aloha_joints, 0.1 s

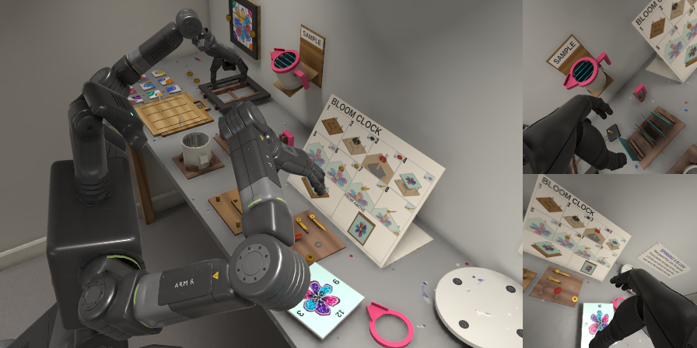R joints 130 29 -83 109 89 -96 80, 433 -55 284, 0 0 -100, 100 0 0, 96, tips 15 -12 123, 21 106 124, 4 106 125, -13 107 122, -28 104 102. L joints 135 85 -96 87 91 -86 2, 440 544 236, -1 -1 -100, -100 0 1, 71, tips 15 -4 124, 24 -90 126, 6 -90 125, -10 -40 66, -22 -39 60. Torso joints 218. Base. Camera 142 -812 979, 22 75 -63, 96 -29 0
[2.364, 1.491, -1.683, 1.524, 1.581, -1.497, 0.036, 0.74, 0.015, -0.004, 0.124, 0.024, -0.090, 0.126, 0.006, -0.090, 0.125, -0.010, -0.040, 0.066, -0.022, -0.039, 0.060, 2.273, 0.504, -1.445, 1.897, 1.554, -1.680, 1.391, 1.00, 0.015, -0.012, 0.123, 0.021, 0.106, 0.124, 0.004, 0.106, 0.125, -0.013, 0.107, 0.122, -0.028, 0.104, 0.102, 0.218, 0.000, 0.000, 0.000]

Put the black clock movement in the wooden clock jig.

[2.275, 1.453, -1.709, 1.344, 1.602, -1.381, -0.107, 0.75, 0.015, -0.003, 0.124, 0.024, -0.090, 0.125, 0.006, -0.090, 0.125, -0.010, -0.040, 0.067, -0.021, -0.039, 0.060, 2.272, 0.504, -1.445, 1.897, 1.554, -1.680, 1.390, 1.00, 0.015, -0.012, 0.123, 0.021, 0.106, 0.124, 0.004, 0.106, 0.125, -0.013, 0.107, 0.122, -0.028, 0.104, 0.102, 0.218, 0.000, 0.000, 0.000]
